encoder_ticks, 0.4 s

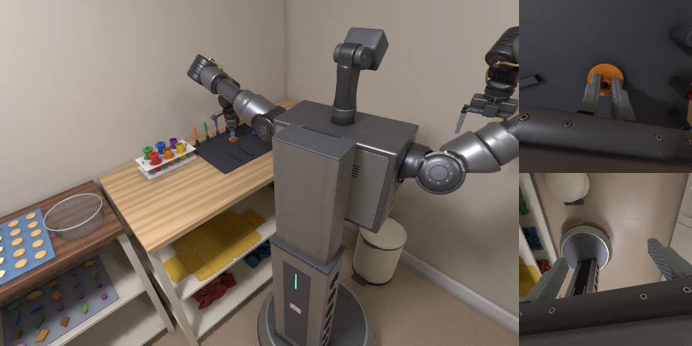R joints -31 140 54 119 -75 40 160, 427 -310 271, 0 0 -100, 0 -100 0, 110. L joints 2 113 -38 96 -52 19 56, 280 702 31, 0 0 -100, 63 78 0, 15. Torso joints 686. Base. Camera -635 -289 754, 60 54 -59, 63 -77 -7
1692,3644,2664,3397,1190,2503,3868,110,2065,3329,1614,3144,1460,2261,2679,15,686,0,0,2048

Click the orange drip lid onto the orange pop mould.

1693,3643,2664,3397,1189,2504,3866,110,2072,3359,1602,3156,1470,2282,2687,9,685,0,0,2048
